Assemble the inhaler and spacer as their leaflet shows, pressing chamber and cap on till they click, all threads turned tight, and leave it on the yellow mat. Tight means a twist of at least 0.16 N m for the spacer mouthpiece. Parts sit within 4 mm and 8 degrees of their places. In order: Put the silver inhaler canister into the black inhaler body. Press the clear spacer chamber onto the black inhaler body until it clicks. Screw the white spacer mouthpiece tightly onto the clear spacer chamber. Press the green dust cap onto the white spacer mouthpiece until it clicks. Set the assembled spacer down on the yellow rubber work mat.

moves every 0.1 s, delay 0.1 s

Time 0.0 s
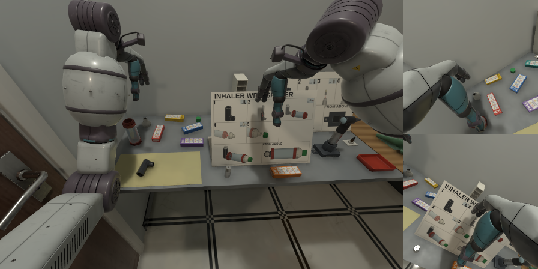C540 R553563358499600500495500600119t521486652i530630654m506630655e644567288 L439563397500600500505500400119t521513652i530370654m506370654e424600308

hold
B500498500
B500492500
B500484500
B500476500
B500470499
B500466499
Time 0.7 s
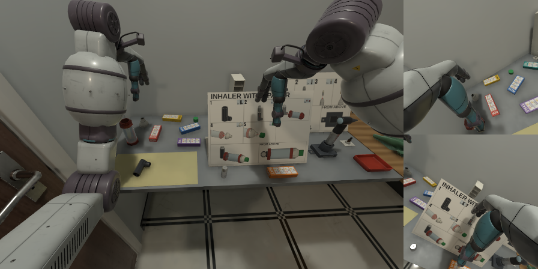C540 R553563358500600500495500600119t521486652i530630654m506630655e646567288 L439563397500600500505500400119t521513652i530370654m506370654e427600309

B500466500
B500469500
B500474500
B500480500
B500488500
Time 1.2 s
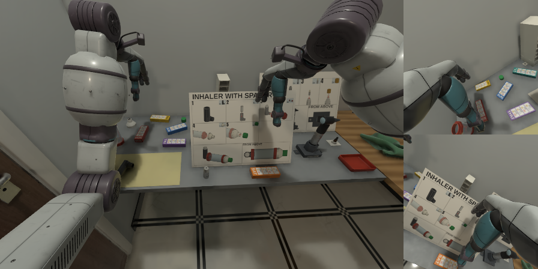C540 R553563359499600500495500600119t521486652i530630654m506630655e644567288 L439562397500600500505500400119t521513652i530370654m506370654e425600308

hold
hold
hold
hold
hold
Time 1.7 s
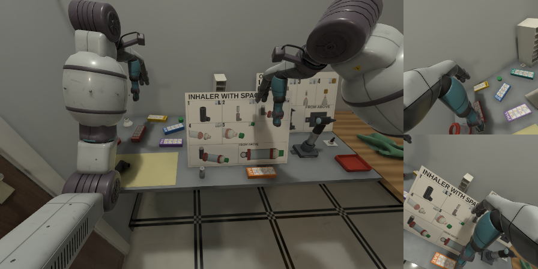C540 R553563358499600500495500600119t521486652i530630654m506630655e644567288 L439563397500600500505500400119t521513652i530370654m506370654e425600308

hold
hold
hold
hold
R500497500e502495499 L500497500
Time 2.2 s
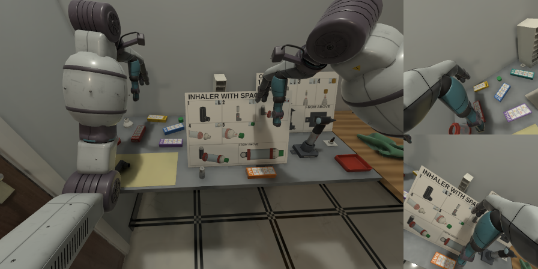C540 R553563359499600500495500600119t521486652i530630654m506630655e644567288 L439563397500600500505500400119t521513652i530370654m506370654e425600308

R500492500e503486498 L500491500e499492500
R500484500e504478497 L500484500e499485499
R500478499501500500500e504473496 L500478499501500500500e499479498
R500474499e503469496 L500473499e499474499
R500470499e502467497 L500469499e499470501
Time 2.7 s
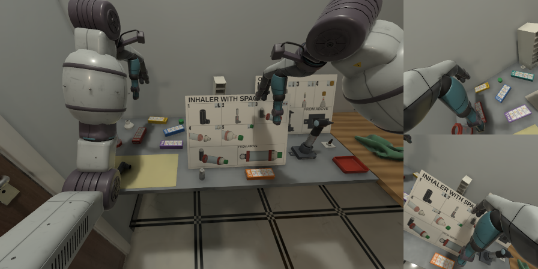C540 R553562360500600500495500600119t521486652i530630654m506630655e645562288 L439561398500600501505501400119t521513652i530370654m506370654e424597310

R500472500e501469497 L500472500e500472500
R500475500e501472496 L500476500e500474498
R500477500e502473495 L500478500e500476496
R500476500e502472495 L500475500e499474496
R500475500501500500500e501472494 L500474500501500500500e499473496
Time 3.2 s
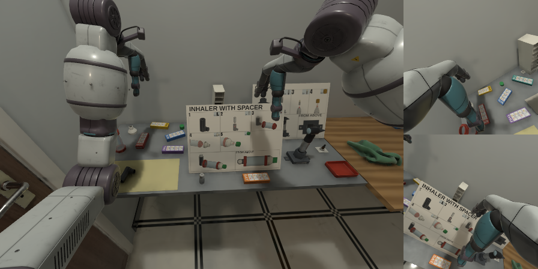C540 R552561363499600501495499600119t521486652i530630654m506630655e645559290 L439560402500600501505501400119t521513652i530370654m506370654e424596313

R500475499e501471494 L500475499e500473495
R500475499e501471493 L500476499e500473494
R501476500e501470493 L500475500e500472494
R501476500e501471492 L500476500e500472493
R500476500e501470492 L500476500e500472492
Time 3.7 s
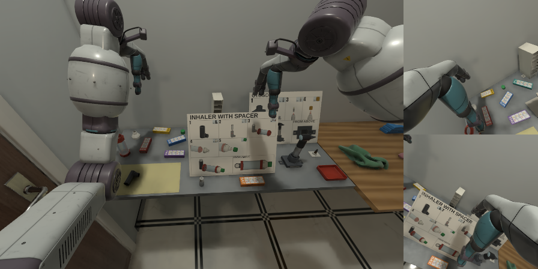C540 R552562369500600501495499600119t521486652i530630654m506630655e645558292 L439560407500600502505502400119t521513652i530370654m506370654e423596315

R499476499e500470491 L500477499e500472491
R500478500e500470490 L500477499e500471490
R500479500e500471489 L500479500e501472489
R500482500e499472488 L500483501e501473487
R500488501e499474487 L500490501e501476484
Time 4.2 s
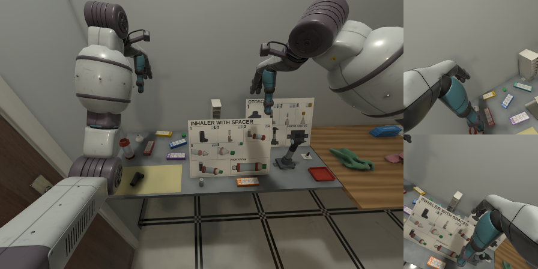C540 R552564378499600501495499600119t521486652i530630654m506630655e644557297 L438563416500600502505502400119t521513652i530370654m506370654e423595319

R500496501499500500500e499481488 L500498501499500500500e501483485
R500503502e500491493 L500505501
R500507501499500500500 L500509501499500500500
hold
hold
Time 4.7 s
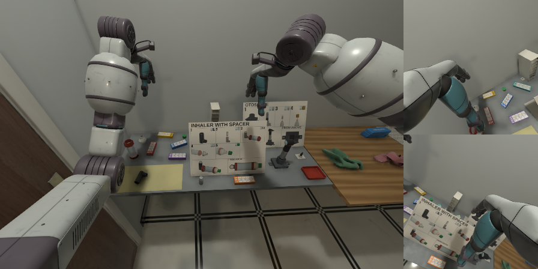C540 R552572385500600499495501600119t521486652i530630654m506630655e644560300 L438572423500600499505499400119t521514652i530370654m506370654e423599322

hold
hold
L500504481506500497500e483519485
L501509464511501494500e476540469
L500514453514502493500e481554459
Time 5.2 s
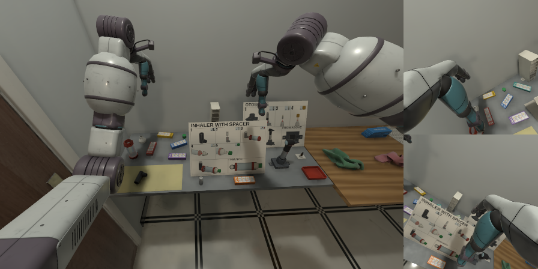C540 R552571385499600500495500600119t521486652i530630654m506630655e643560300 L438572419502600505505505400119t521514652i530370654m506370654e418606316

R499497499500500500500 L501511452515502492500e492553458
L501511452515501493500e497550455
L503514453514501493500
L502514454514501493500
L501514454514502492500
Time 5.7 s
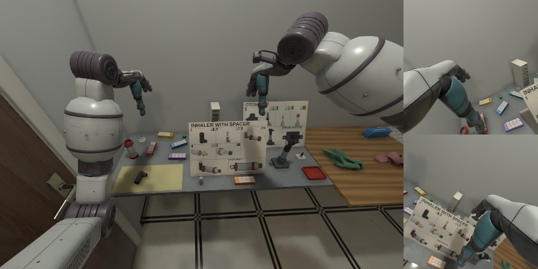C540 R552571385499600500495500600119t521486652i530630654m506630655e644559300 L440578396514594531504531405119t521514652i530370654m506370654e416632292

L500515453513502492500
L501513456513501493500
L501509471508501496500
L501503488503500498500
R500500501
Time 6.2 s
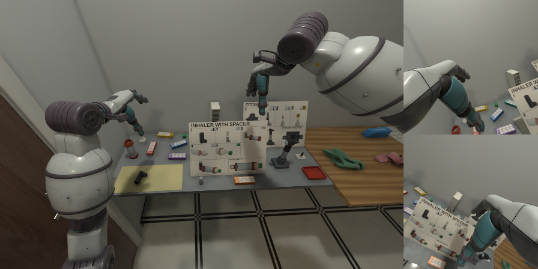C540 R552570385499600500495500600119t521486652i530630654m506630655e644559301 L440583378524584549506549413119t521514652i530370654m506370654e419647270

hold
hold
hold
hold
L500498499
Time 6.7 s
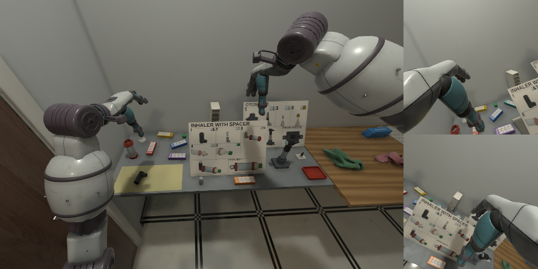C540 R552571385499600500495500600119t521486652i530630654m506630655e644559300 L441583378524584548507548413119t521514652i530370654m506370654e419647270

L500499499
hold
hold
hold
hold
R498500500500500501500 L500499500
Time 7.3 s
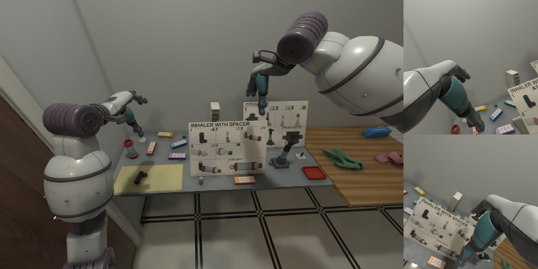C540 R552571385499600500495500600119t521486652i530630654m506630655e644559300 L440583378524584548507548413119t521514652i530370654m506370654e419647270

R493500499500500503500
R485501497499499506500e499499501
R477502495498499509500e499498501
R469501492497499513500e499497502
R461501489496499517500e498499503
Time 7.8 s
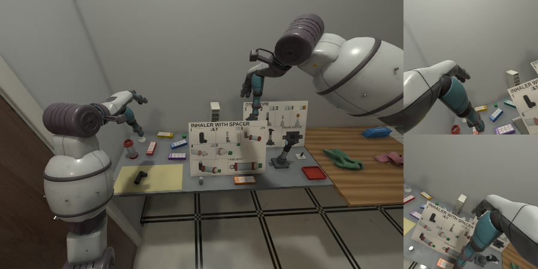C540 R542571383487599497494502600119t521486652i530630654m506630655e643559301 L440583378524584548507548413119t521514652i530370654m506370654e419647270

R454501485494500520500e498499503
R449498481492500523500e497498503
R444494477489500526500e497498503
R440492472486501529500e497499504
R438487468482503531500e497498504
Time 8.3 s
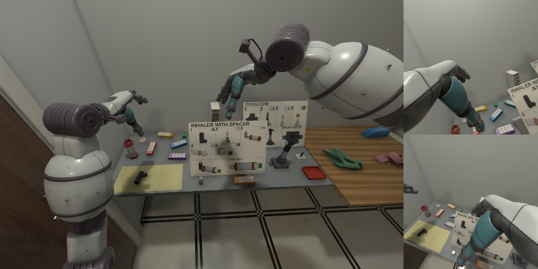C540 R514569372450585482491515598119t521486652i530630654m506630655e641558304 L440583378524584548507548413119t521514652i530370654m506370654e419647270

R439482464478504533500e497498504
R442476463473504534500e496497504
R445473462469505534500e496498505
R450467464465506533500e495497505
R455464467461507532500e495498506
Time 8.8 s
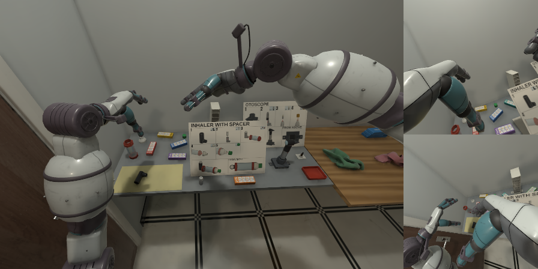C540 R484555352413530460481553583119t521486652i530630654m506630654e639556307 L440583378524584548507548413119t521514652i530370654m506370654e419647270

R462461472457508532500e495497505
R469463479453508530500e495498505
R475465487451508528500e495497505
R480469494449508526500e494497506
R485475502448508524500e495497506
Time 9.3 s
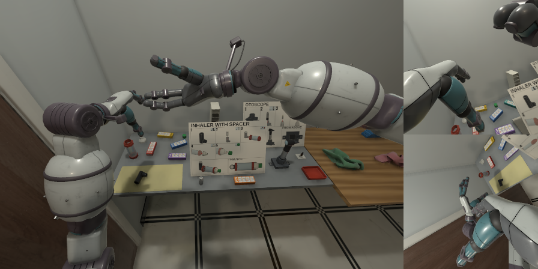C540 R468533344412457481453584528119t521486652i530630654m506630654e636554310 L440583378524584548507548413119t521514652i530370654m506370654e419647270

R490482508447508522500e495497506
R494490513447508521500e495497506
R497498517449508519500
R499506519451508517500
R501513519453508516500e495496504
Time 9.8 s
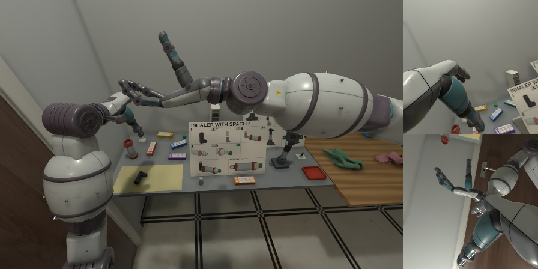C540 R466528353433440544426559467119t521486652i530630654m506630654e633552312 L440583378524584548507548413119t521514652i530370654m506370654e419647270

R502519519456509515500e495495504
R503521517459509513500e495494504
R504525515462509511500e496495504
R506527512466509510500e497495504
R506526509471508509500e497495503
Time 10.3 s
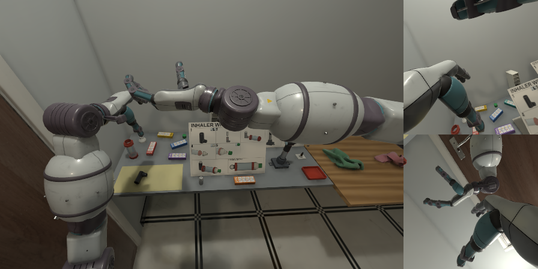C540 R469541364454474585411510455119t521486652i530630654m506630654e631550315 L440583378524584548507548413119t521514652i530370654m506370654e419647270

R506524507475508508500e497495503
R505520505479507506500e497495502
R504519504482506505500e498497502
R504513502487504504500e499497501
R503509501491503502500
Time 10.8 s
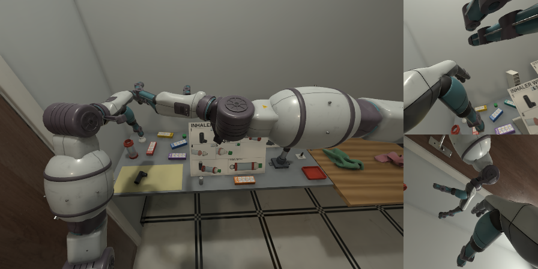C540 R472553367466502594407486467119t521486652i530630654m506630654e629549316 L440583378524584548507548413119t521514652i530370654m506370654e419647270

R502505501
R500501500499501500500
R500501500
hold
hold
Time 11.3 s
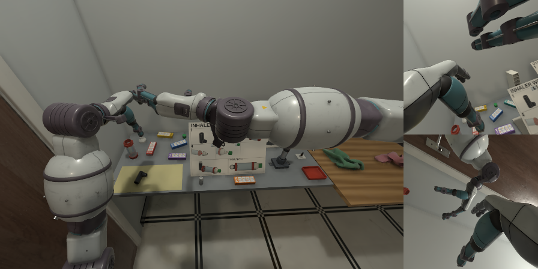C540 R473554367468505594406484469119t521486652i530630654m506630654e629548316 L440583378524584548507548413119t521514652i530370654m506370654e419647270

hold
B505500501
B517499503
B532499507
R500503507499500500500 B545498510
B556498512
B563498513
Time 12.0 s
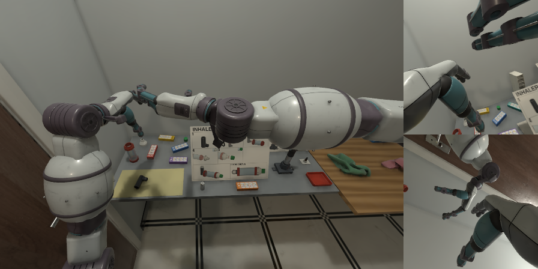C540 R473554367468506595406484469119t521486652i530630654m506630654e629548321 L440583378524584549507549413119t521514652i530370654m506370654e419647274

B566498514
B564498514
B559498513
B551498511
B540499509
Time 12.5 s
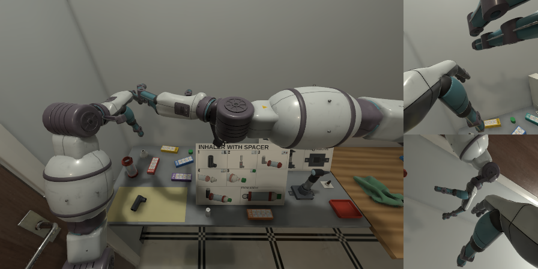C541 R473555367468506594406484469119t521486652i530630654m506630654e629548318 L440583378524584548507548413119t521514652i530370654m506370654e419647272

B527499506
B512500503
hold
hold
hold
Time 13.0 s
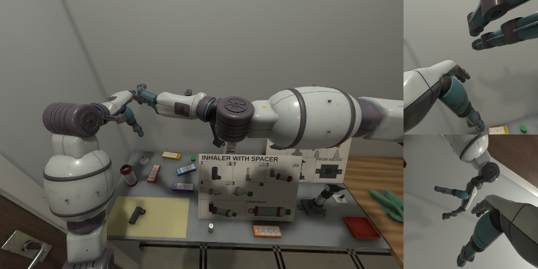C540 R473554367468506594406484469119t521486652i530630654m506630654e629548315 L440583378524584548507548413119t521514652i530370654m506370654e419647270

hold
hold
hold
hold
hold
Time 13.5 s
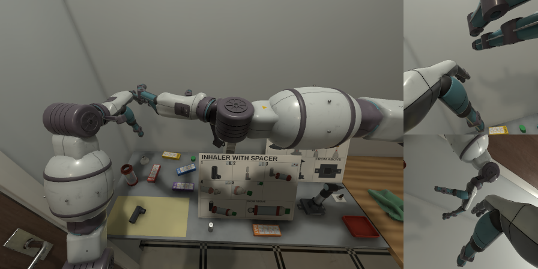C540 R473555367468506594406484469119t521486652i530630654m506630654e629548315 L440583378524584548507548413119t521514652i530370654m506370654e419647270

hold
hold
hold
R500500501 Li501500500
Li502500500m501500500
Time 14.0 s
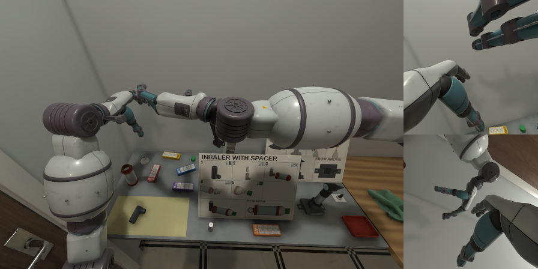C540 R473554367468506594406484469119t521486652i530630654m506630654e629548316 L440583378524584548507548413119t521514652i530370654m506370654e419647270

Li503500500m503500500
hold
hold
hold
Li501500500
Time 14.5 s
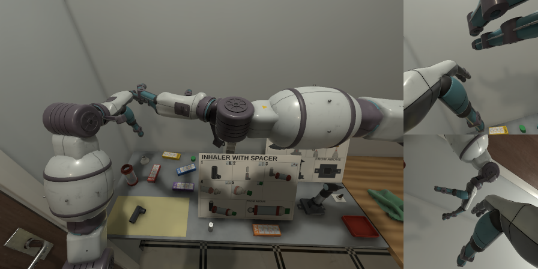C540 R473554367468506594406484469119t521486652i530630654m506630654e629548316 L440583378524584548507548413119t521514652i533371654m509370654e419647270

hold
hold
Ri501500500
Ri502500500m501500500
Ri503500500m503500500
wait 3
Ri501500500
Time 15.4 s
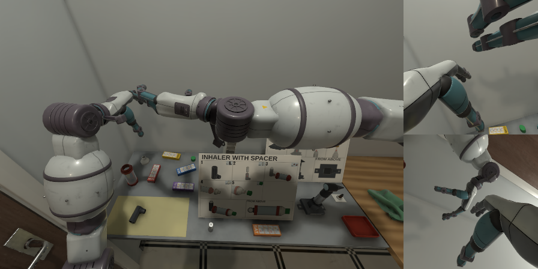C540 R473554367468506594406484469119t521486652i533629654m509630654e629548316 L440583378524584548507548413119t521514652i534371654m509370654e419647270

hold
R501508498497501500500t500503501i500494501m500497500 Lt500497501i500506501m500503500
R502523493490502499500t500506501i500491501m500493500 Lt500494501i500509501m500507500
R504536489484503499500t500509501i500489500m500490500 Lt500491501i500511500m500510500
R504541488481504498500t500510501i500490500m500490500e499499501 Lt500490501i500510500m500510500
R505543488480504498500t500510500i500490500m500490500e498499502 Lt500490500i500510500m500510500
R504541488481504498500t500511500i500490500m500489500e498499502 Lt500489500i500510500m500511500
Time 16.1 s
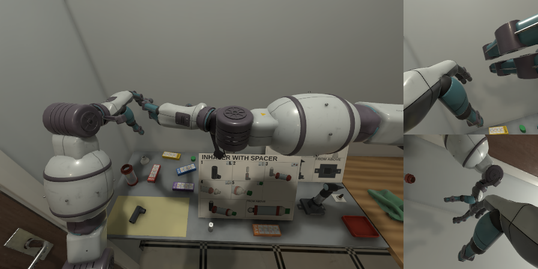C540 R474570363472527592405480477099t522497654i533615655m509619654e629549316 L440583378524584548507548413099t522503654i534385655m509381654e419647270

R504543489481504498500t500510500i500489500m500489500e498503502 Lt500490500i500511500m500511500
R504540489481504498500t500510500i500489500m500489500e497502502 Lt500490500i500511500m500511500
R504543489480504498500t500511500i500489500m500489500e497504502 Lt500489500i500511500m500511500
R504543489480504498500t500510500i500495500m500489500e497505502 Lt500490500i500505500m500511500
R505542490481504498500t500509500i500495500m500495500e498504502 Lt500491500i500505500m500505500
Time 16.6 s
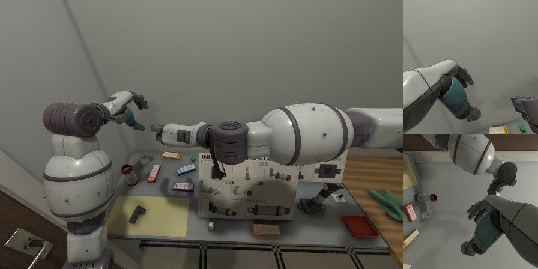C540 R477593356480557580403477491065t522514653i533598655m509601654e627552317 L440583378524584548507548413065t522486653i534402655m509399654e419647270

R505542489481504499500t500502500m500495500e498505501 Lt500493500i500504500m500505500
R507541487481504499500t500502500e500507500 Lt500498500m501504500
R509539485481504499500m500499500 Lt500497500
R513540483481506499500t500513498i500493499m500494499 Lt500494499i500504499m500503499
R516538480482507500500t500502500i500499500m501499500 Lt499500500i500501500m500501500
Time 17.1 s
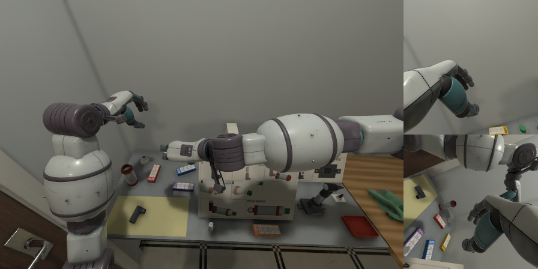C540 R481615348486580558402479506054t522520653i533594655m509595654e628557316 L440583378524584548507548413051t522478653i534407655m509407654e419647270

R519537476482507500500i500501500 Lt499500500i500499500
R522536474482508500500e514511487 Lt500502500
R523535473482508500500t500498500m500501500e515510485 Li500499500
R523536473482508500500e515512483
R523536473483508500500e516512482
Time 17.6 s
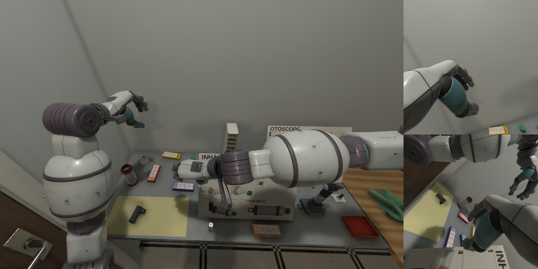C540 R492634335492594532405483525052t521522653i533594654m509594654e635564309 L440583378524584548507548413050t521477653i534407654m509407654e419647270

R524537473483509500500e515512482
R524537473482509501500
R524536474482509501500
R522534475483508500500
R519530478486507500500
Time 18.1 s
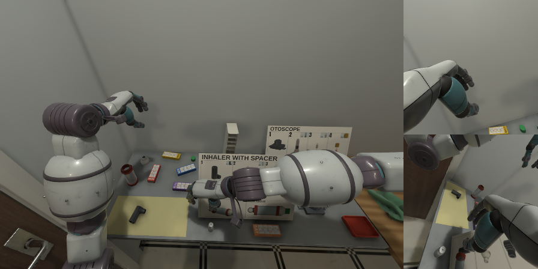C540 R504653320494600504410493544052t521521653i533594654m509594654e643570299 L440583378524584548507548413050t521478653i534407654m509407654e419647270

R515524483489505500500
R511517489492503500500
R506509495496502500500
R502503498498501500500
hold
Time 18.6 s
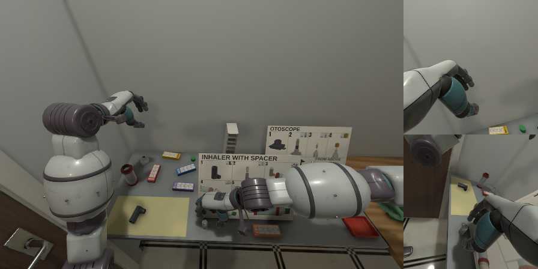C540 R510662312493599489414500550052t521521653i533594654m509594654e645572294 L440583378524584548507548413050t521478653i534407654m509407654e419647270

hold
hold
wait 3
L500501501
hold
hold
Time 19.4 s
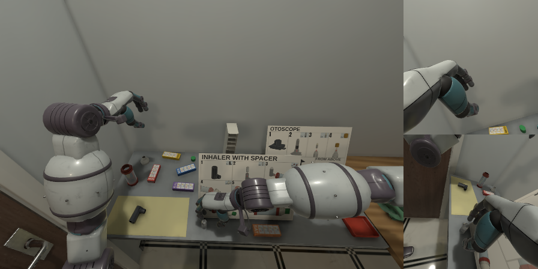C540 R510662312493599489414500550052t521521653i533594654m509594654e645572295 L440583378524584548507548413050t521478653i534407654m509407654e419647270

hold
R494500502e494499508
R488500504
R485499506
R488499506
R492499504
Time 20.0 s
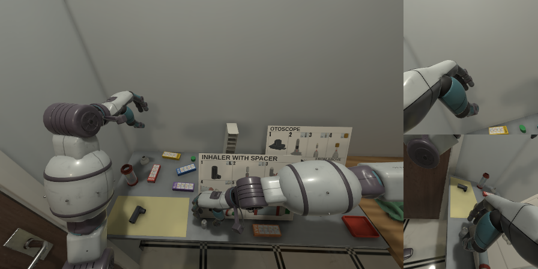C540 R505661314494599489414500550052t521521653i533594654m509594654e641573299 L440583378524584548507548413050t521478653i534407654m509407654e419647270

R496500502
R498500500
hold
hold
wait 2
R500506498t500504500i500497500m500497500
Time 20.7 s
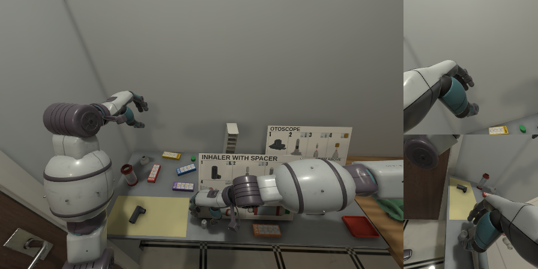C540 R504661315493599489414500550052t521521653i533594654m509594654e640573300 L440583378524584548507548413050t521478653i534407654m509407654e419647270

R500512496t500506500i500495500m500495500
R500518495
R499519497t500505500i500495500m500495500
R499518498t500504500i500496500m500495500
R499514499t500504500i500495500m500495500
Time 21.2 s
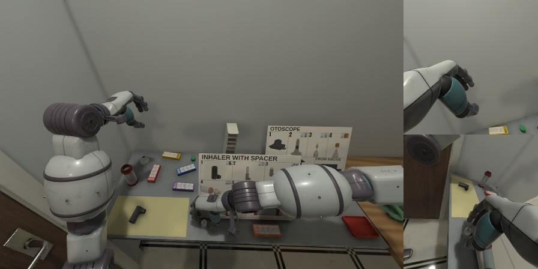C540 R503668313493599489414500550039t522528653i533588654m509588654e639579299 L440583378524584548507548413050t521478653i534407654m509407654e419647270

R500508499t500504500i500495500m500495500
Rt500504500i500495500m500495500
Rt500504500i500495500m500495500
Rt500505500i500495500m500495500
Rt499505500i500495500m500495500
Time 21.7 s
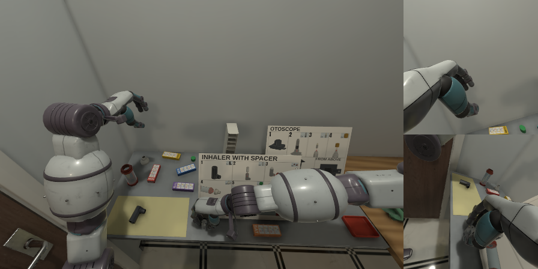C540 R503671313493599489414500550026t522534653i533580655m509580654e639580299 L440583378524584548507548413050t521478653i534407654m509407654e419647270

Rt499505500i500495500m500495500
Rt500505500i500495500m500495500
Rt500505500i500495500m500495500
Rt500500499i500495500m499500500
Rt500505499i500499500m500498499
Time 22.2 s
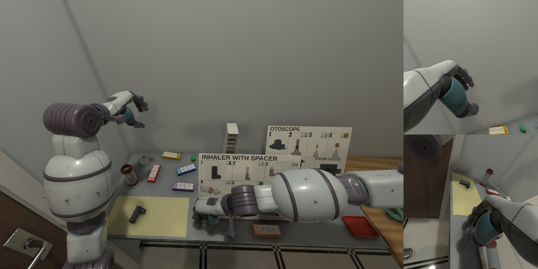C540 R503671313493599489414500550014t521539654i534573655m509574655e639580299 L440583378524584548507548413050t521478653i534407654m509407654e419647270

Rt501511497i499497498m500496498
Rt501513497i499497498m500495498
Ri499496498
Ri499494498m499493497
hold
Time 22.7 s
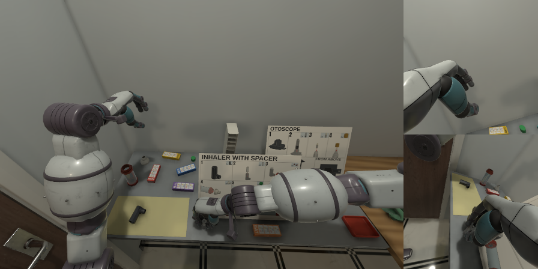C540 R503671313493599489414500550013t521541653i534573654m509574655e639580299 L440583378524584548507548413050t521478653i534407654m509407654e419647270

R500493500
R500480501e502486504
R498469502499500500500 L501501500501500500500
R494465504497501499500 L502504499503499499500e496504487
R489467507494502498500t501512497m500494498 L504510498506498498500e491510473
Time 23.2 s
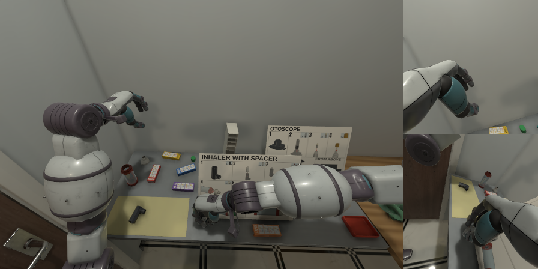C540 R503663313493599488414500550012t521540653i534573654m509573654e639574301 L441583378524584549507549413050t521478653i534407654m509407654e419648268

R482467511491502497500t501513496 L506515497510498497500e497516460
R476469514488503496500i499494498m500493497 L508520496514497497500e507521449
R471468518485504495500t501514496 L509523496517496496500e509522440
R471470519484505495500t501515496i499493498m500492497 L510525494518496495500e506519434
R471471519484505496500 L510525490518497495500e505515431
